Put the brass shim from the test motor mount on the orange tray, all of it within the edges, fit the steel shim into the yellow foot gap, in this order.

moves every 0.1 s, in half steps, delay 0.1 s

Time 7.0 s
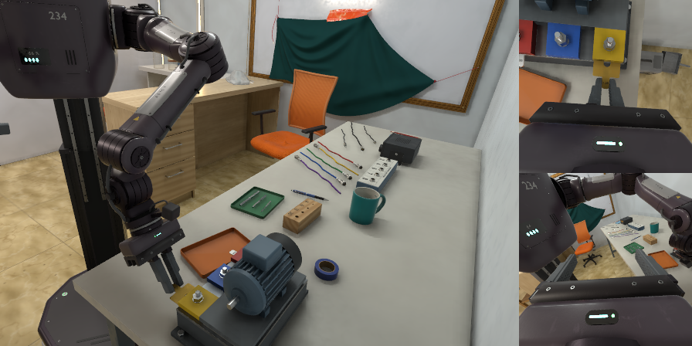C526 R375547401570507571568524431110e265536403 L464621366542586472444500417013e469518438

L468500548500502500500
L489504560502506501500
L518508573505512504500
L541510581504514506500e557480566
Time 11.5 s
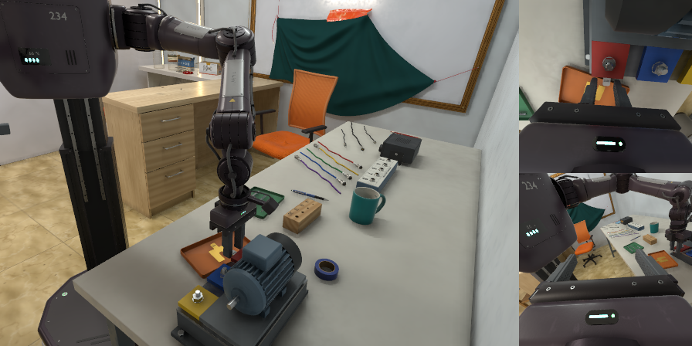C526 R375547401570507571568524430110e265536403 L492621394500600500444500417030e485515459

hold
hold
hold
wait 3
L498500499
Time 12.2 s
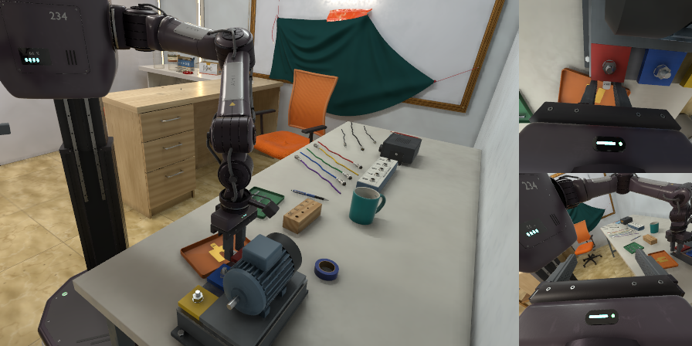C526 R375547401570507571568524430110e265536403 L492622394501600500444500417030e485515459

L496500499
hold
L497498501
hold
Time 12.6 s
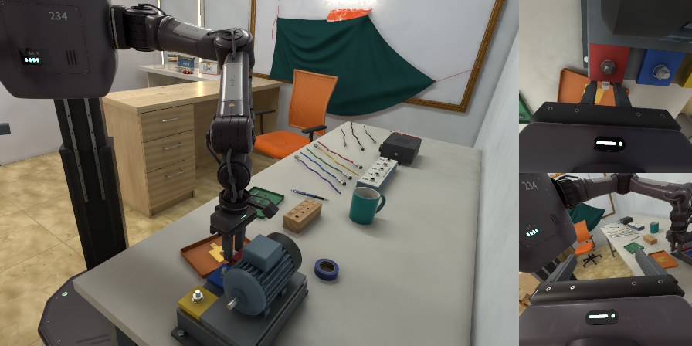C526 R375547401570507571568524430110e265536403 L492622394501600500444500417030e485515458

hold
L499498502500498500470
hold
hold
hold
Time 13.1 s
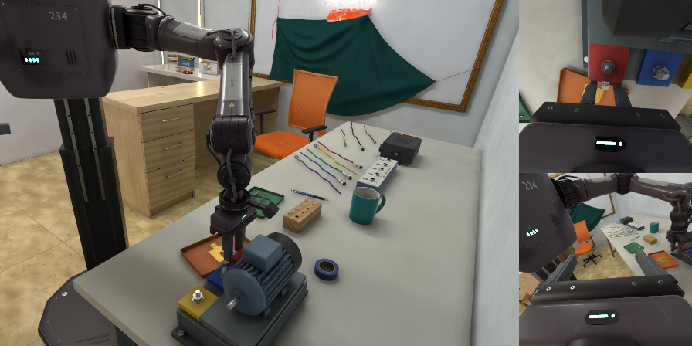C526 R375547401570507571568524430110e265536403 L492622394501600500445500417030e485515458

hold
hold
L497498503
L488498509
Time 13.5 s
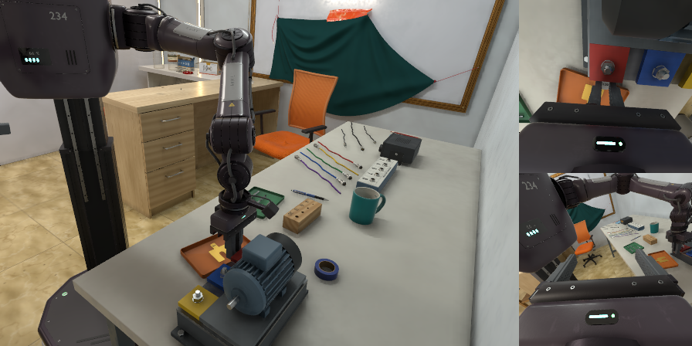C526 R375547401570507571568524430110e265536403 L492622394501600500445500417013e485515458

L477498517
L465498526
L456498533
L452498533
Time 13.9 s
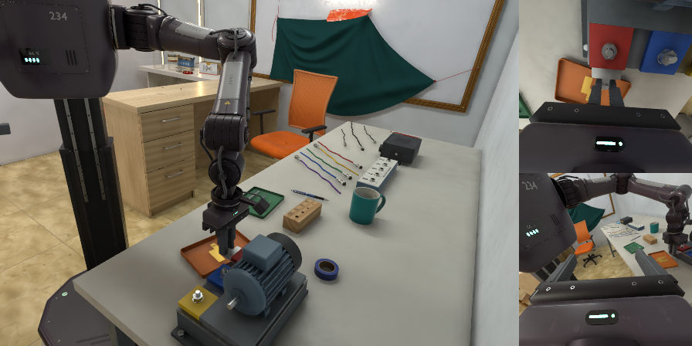C526 R375547401570507571568524431110e265536403 L485622399501600500445500417013e487515463

L450498526
L446498502
L446498472
L445498441e468504435
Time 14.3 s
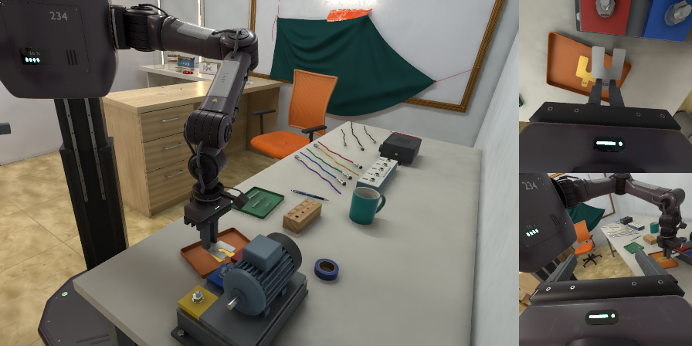C526 R375547401570507571568524430110e265536403 L475622400501600500445500417013e488515464

L443498424e456506418
L441498417
L444498420
L451496431
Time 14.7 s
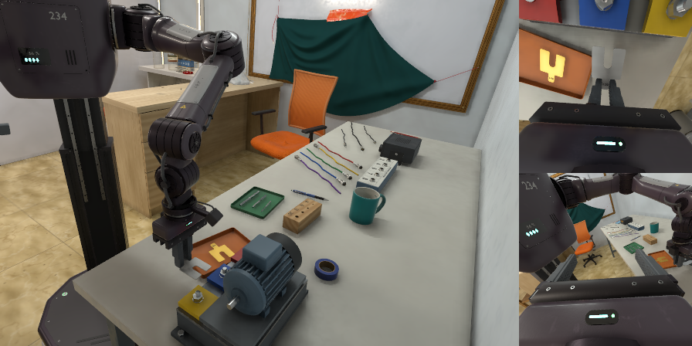C526 R375547401570507571568524431110e265536403 L463623383500600501445501417013e479517449

L461496443
L483498460
L501500473
L513500483
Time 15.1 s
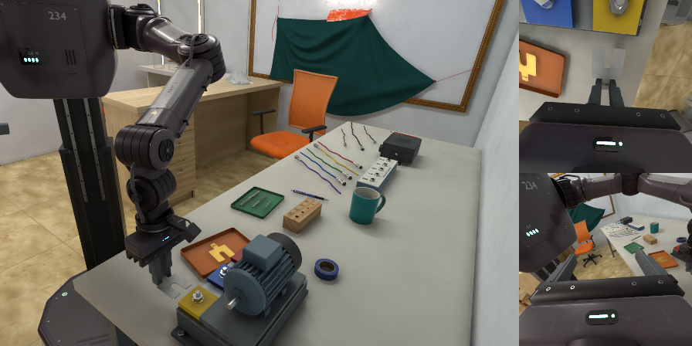C526 R375547401570507571568524430110e265536403 L457622371501600500445501417013e469519437

L517498489
hold
L504498501
hold
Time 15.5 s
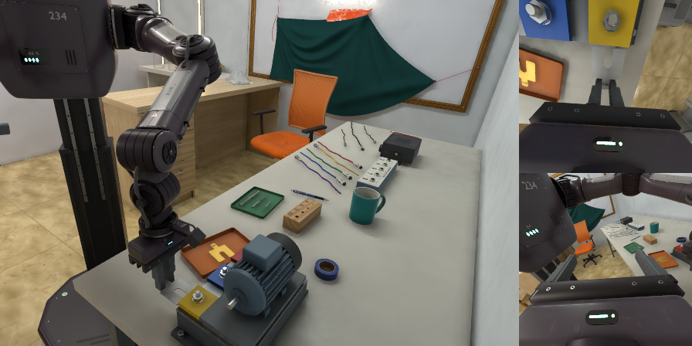C526 R375547401570507571568524430110e265536403 L459622369501600500445500417013e466519435

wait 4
L499496504
hold
L501496504
L503496503
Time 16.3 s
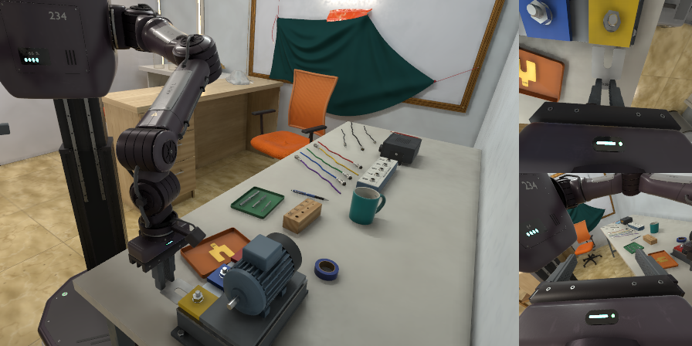C526 R375547401570507571568524431110e265536403 L459622369501600500445500417013e466519435

hold
L502498501
L502500501
hold
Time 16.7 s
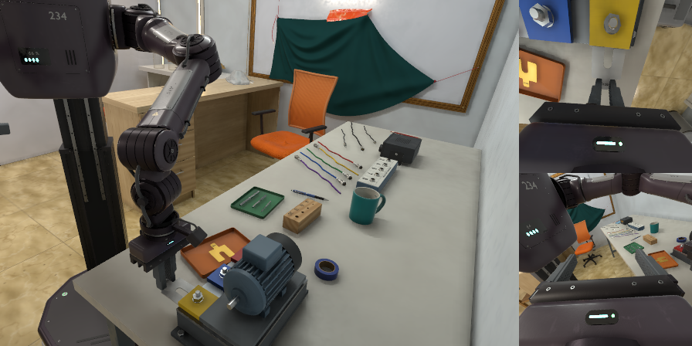C526 R375547401570507571568524431110e265536403 L460622368501600500445500417013e466519435

L499502502
hold
L501498503
L504496501
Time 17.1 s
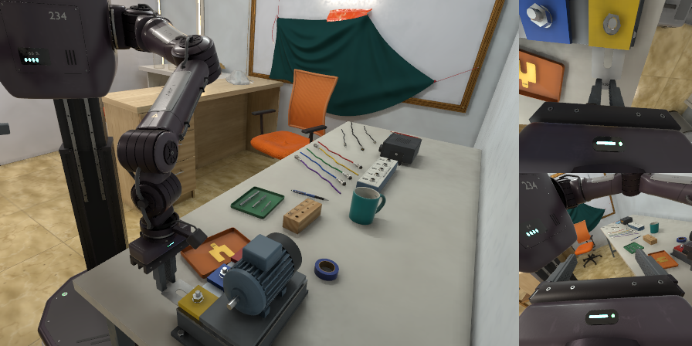C526 R375547401570507571568524431110e265536403 L460622368501600500445501417013e466519435

hold
hold
L512498496
L523496489
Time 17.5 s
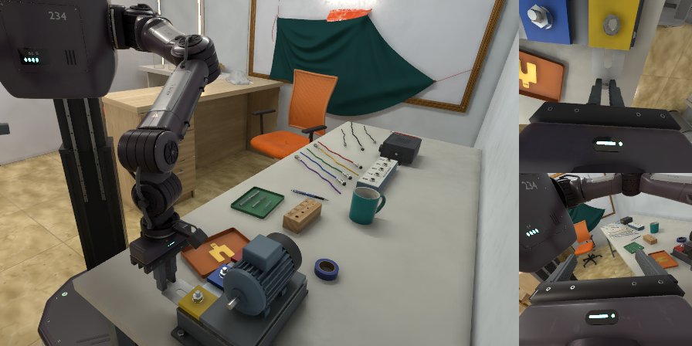C526 R375547401570507571568524430110e265536403 L460622368500600501444501417013e465520434

L535496481
L546498472
L555500467
L566500460
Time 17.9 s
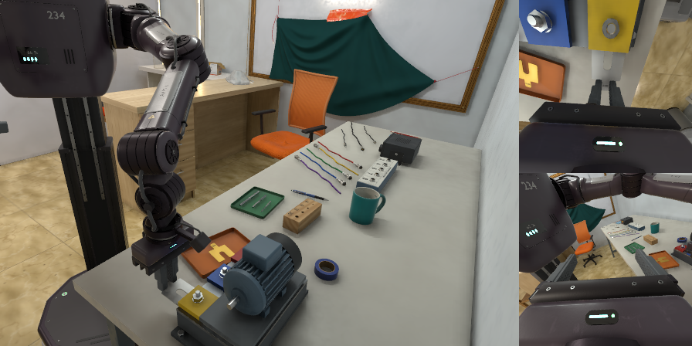C526 R373546402570507571568524430110e265536403 L460622368497600504444501417013e461521432

L572500456
L508508495502500501500
L509508493500500500500
L511508493
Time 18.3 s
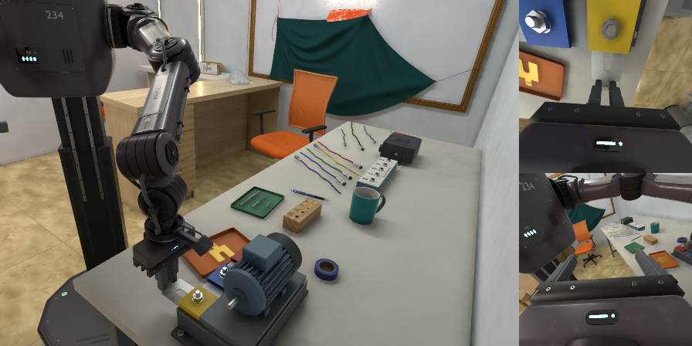C526 R376547401570507571568524431110e266536402 L460624368493599507444502417013e458523429

R496498505 L515496495
R490496511 L515490495
R495498509 L512492496
L510494497
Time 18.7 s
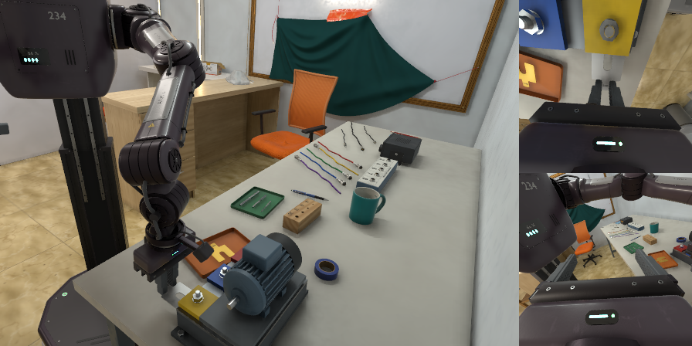C526 R374547401570507571568524430110e265536403 L460624368493599507444502417013e458523430

R503500503 L509496499
L506496500
hold
R503498503 L504496501
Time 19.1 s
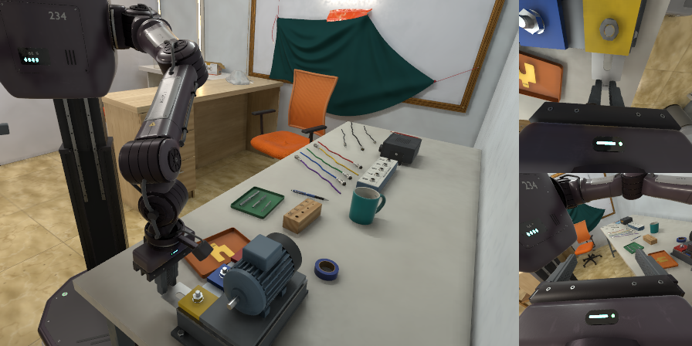C526 R375547401570507571568524430110e265536403 L460624368494600507444502417013e459522430

R503498503 L503496503
hold
L498494506
L495490509500500500500
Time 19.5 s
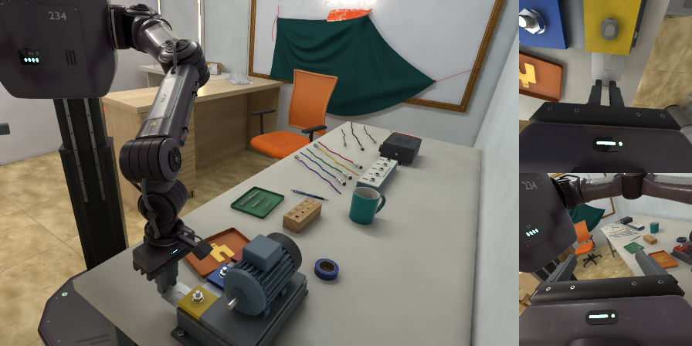C526 R375547401570507571568524431110e265536403 L460624368494600506444502417013e460522431

L497488509
L502488507501500503500
L502490505
hold
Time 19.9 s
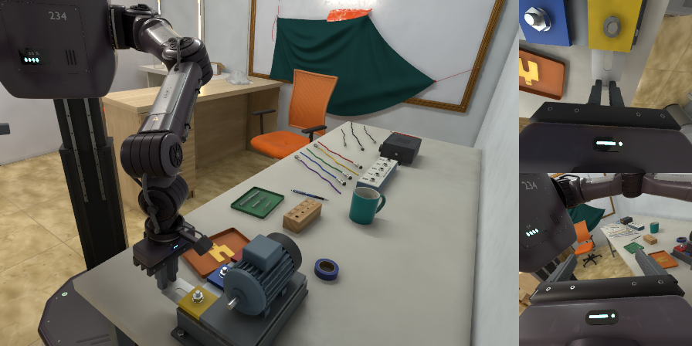C526 R375547401570507571568524430110e265536403 L460622369493600507444502417013e462521432

L499498504
hold
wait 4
L498498506
hold
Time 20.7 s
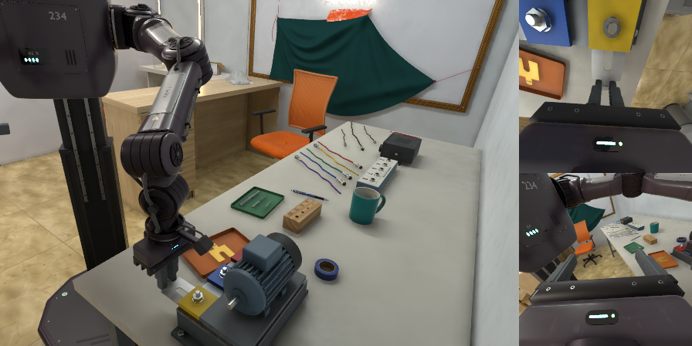C526 R375547401570507571568524430110e265536403 L460622369493600507444502417013e462521432

hold
hold
L501498503
L502498501498500499500
hold
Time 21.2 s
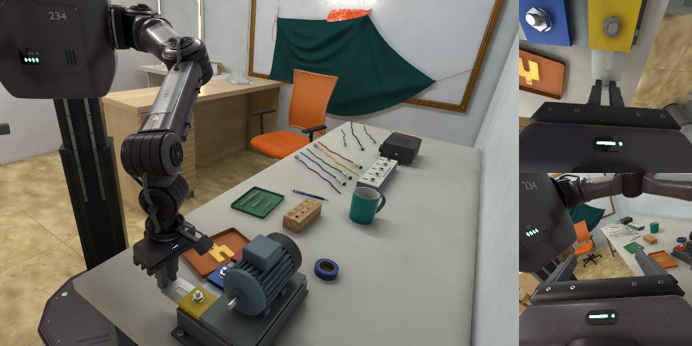C526 R375547401570507571568524431110e265536403 L460622368493600507444502417013e462521432

L503498503
L503500503
hold
L501500503
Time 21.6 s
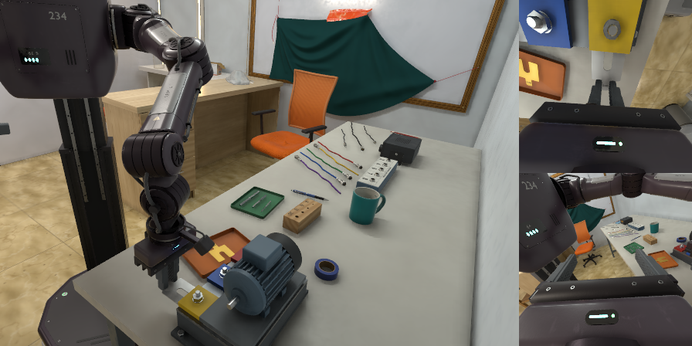C526 R375547401570507571568524430110e265536403 L460622368493600506444501417013e462521432

L501500503
L501500503
L501498503
L501498503
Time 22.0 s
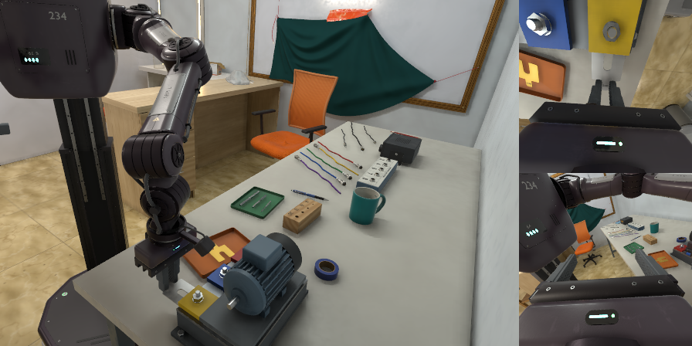C526 R375547401570507571568524430110e265536403 L461622368494600506444501417013e461521432

hold
hold
hold
L509498499
L518498492
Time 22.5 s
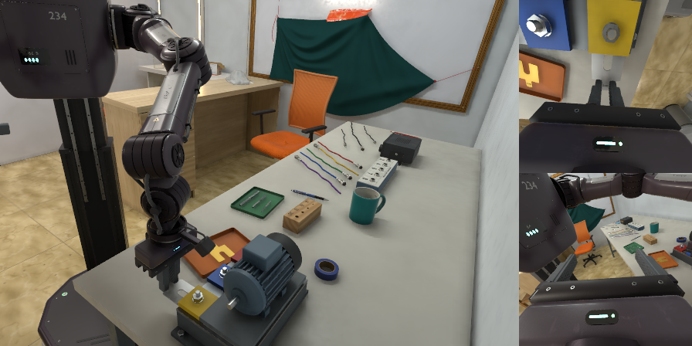C526 R375547401570507571568524430110e265536403 L461622368494600506444501417013e461521431

L526500488
L526502488
L524504492500498500500e434528471
L520500492e432528475
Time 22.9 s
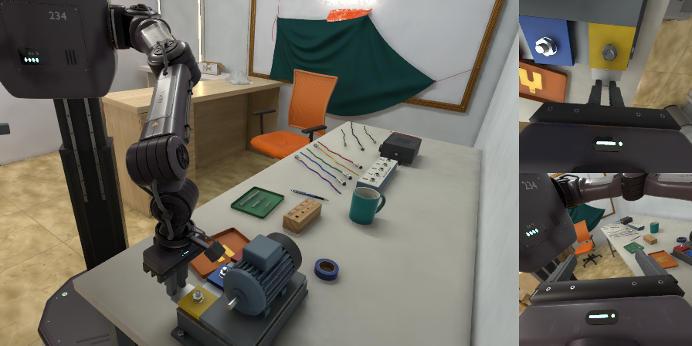C526 R375547401570507571568524430110e265536403 L467622364493600506444501417013e450524426

L512498496e456520486
L501498503500502500500e482510496
R501498504 Le494504498
hold
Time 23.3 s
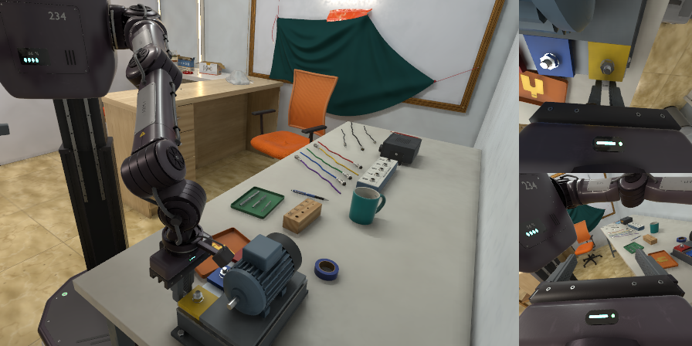C526 R375547401570507571568524431110e265536403 L469622362493600506444501417013e445527424

L498498510500500500517
hold
hold
hold
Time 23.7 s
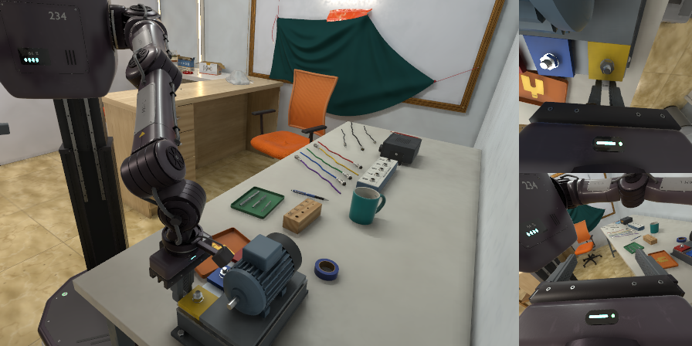C526 R375547401570507571568524430110e265536403 L469622362493600506444501417013e445527424

hold
hold
hold
L497498509498500499500e513494505
L497500509495500496500
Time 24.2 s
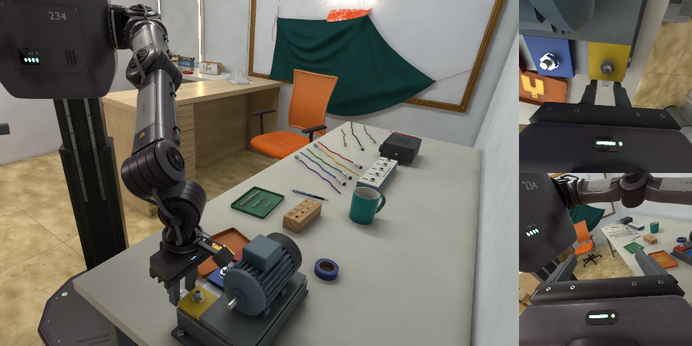C526 R375547401570507571568524430110e265536403 L469622362493600506444502417030e445527424

L498502512494500493500
L496498511494500493500
L495494507494500493500
L496494505493500495500
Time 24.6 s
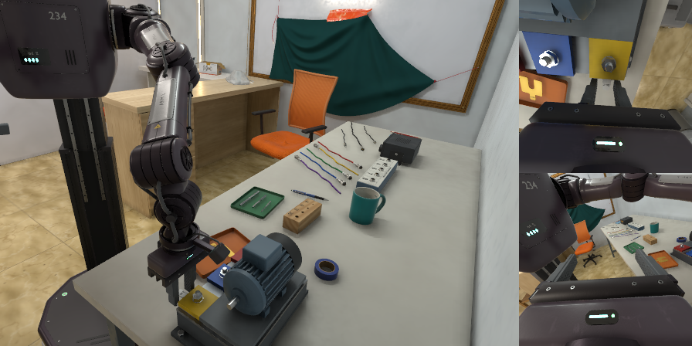C526 R375547401570507571568524430110e265536403 L469623363497600503444501417030e456523428

hold
hold
L499498504
hold
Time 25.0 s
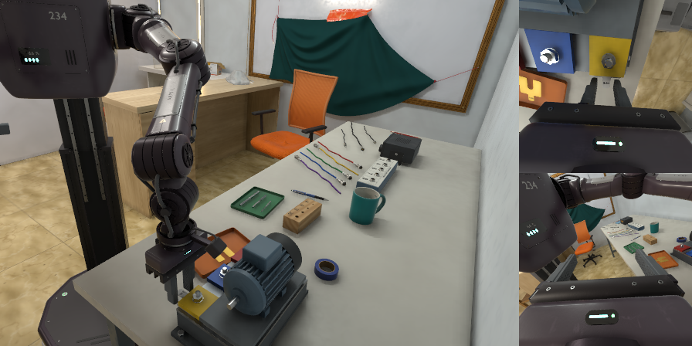C526 R375547401570507571568524430110e265536403 L468622363500600500444499417030e460522431

hold
L499498504500500500470
hold
hold
hold
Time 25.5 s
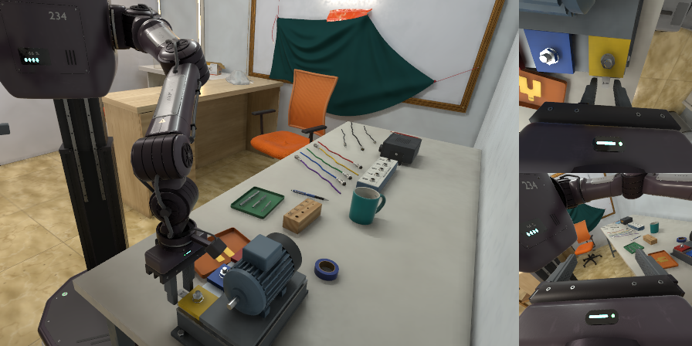C526 R375547401570507571568524431110e265536403 L468622363500600500444500417030e460522431

hold
hold
L500498506
hold
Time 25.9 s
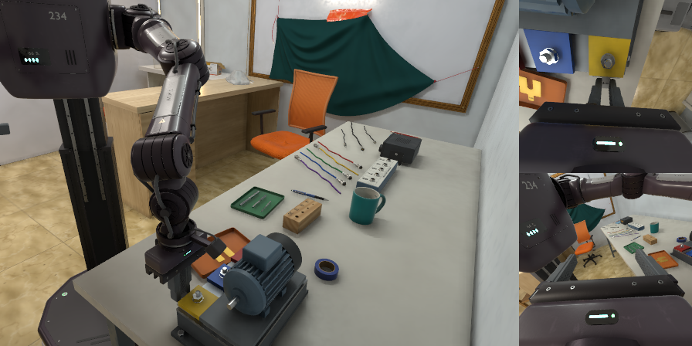C526 R375547401570507571568524431110e265536403 L468622363500600500444500417013e460522431

L501498503
L504498499
L504498499
L507498498
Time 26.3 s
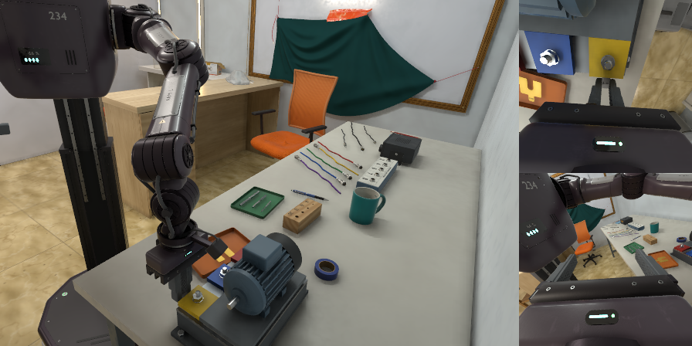C526 R375547401570507571568524430110e265536403 L469622362499600500444499417013e459522430

L506496500
hold
hold
L501498503
L504498501
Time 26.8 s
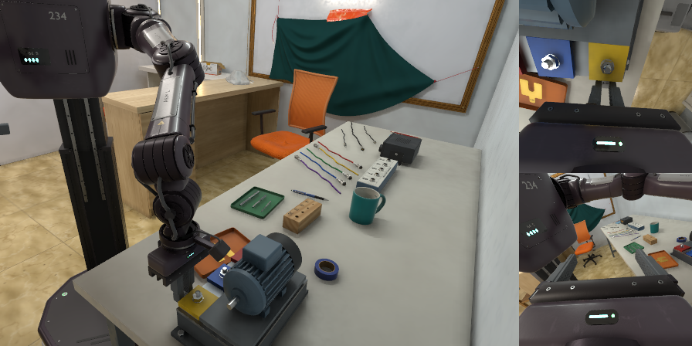C526 R375547401570507571568524430110e265536403 L470622362499600500444500417013e457523429

L504498499
hold
hold
hold
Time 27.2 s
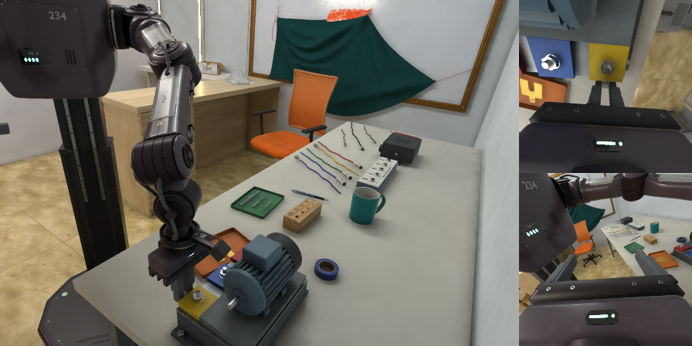C526 R374547401570507571568524430110e265536403 L470622362499600500444500417013e456523428

L504498501
L501498503499500497517
hold
hold
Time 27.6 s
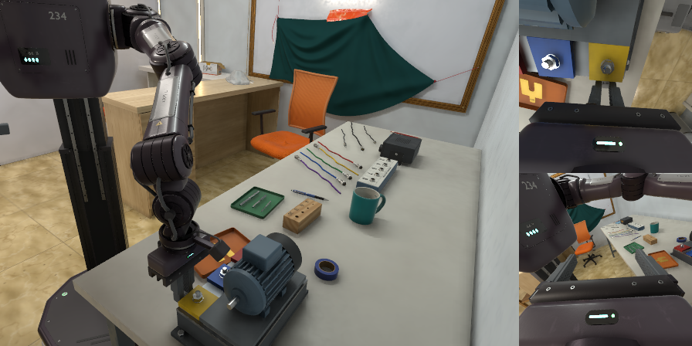C526 R375547401570507571568524431110e265536403 L470622361500600500444500417013e456523429

hold
hold
hold
L497494508
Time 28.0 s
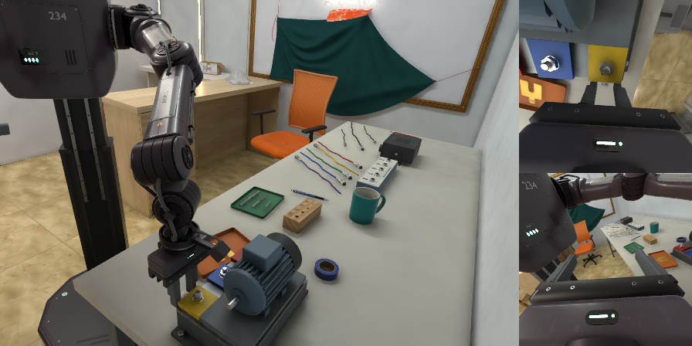C526 R375547401570507571568524430110e265536403 L470622361500600500444500417030e456523429

L495488509
L492480510498500499520
L486472514497500497500
L482464519493500489500
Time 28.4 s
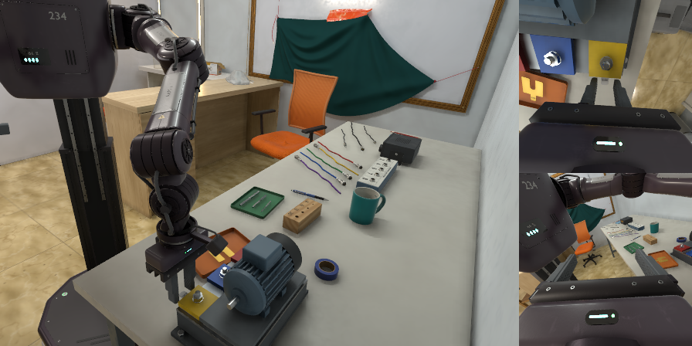C526 R375547401570507571568524430110e265536403 L468619362502600499444500417030e462519432

L477462521489500483500
L475464521486500480500
L476468519488500481500
L477472515489500483500
